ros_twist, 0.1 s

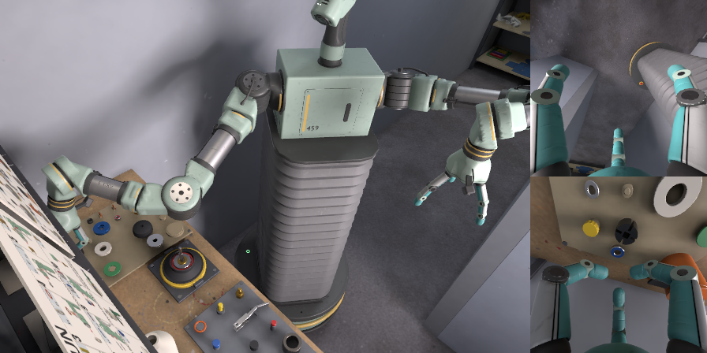R 331 -755 66, 22 -28 -93, 88 47 6, 34, tips 0 -25 133, 22 13 133, -22 13 133. L 404 239 262, 0 0 -100, 0 -100 0, 142, tips 0 82 147, 71 -41 147, -71 -41 147. Base. Camera 974 -329 929, -71 13 -69, 13 99 5

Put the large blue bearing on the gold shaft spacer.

right_twist: {linear: {x: -0.004, y: 0.002, z: -0.034}, angular: {x: 0.08, y: 0.04, z: -0.02}}
right_gripper: {position: 0.034}
right_thumb: {thumb_x: 0.000, thumb_y: 0.000, thumb_z: 0.000}
right_index: {index_x: 0.000, index_y: 0.000, index_z: 0.000}
right_middle: {middle_x: 0.000, middle_y: 0.000, middle_z: 0.000}
left_twist: {linear: {x: 0.000, y: 0.000, z: 0.000}, angular: {x: 0.00, y: 0.00, z: 0.00}}
left_gripper: {position: 0.142}
left_thumb: {thumb_x: 0.000, thumb_y: 0.000, thumb_z: 0.000}
left_index: {index_x: 0.000, index_y: 0.000, index_z: 0.000}
left_middle: {middle_x: 0.000, middle_y: 0.000, middle_z: 0.000}
cmd_vel: {linear: {x: 0.000, y: 0.000}, angular: {z: 0.00}}
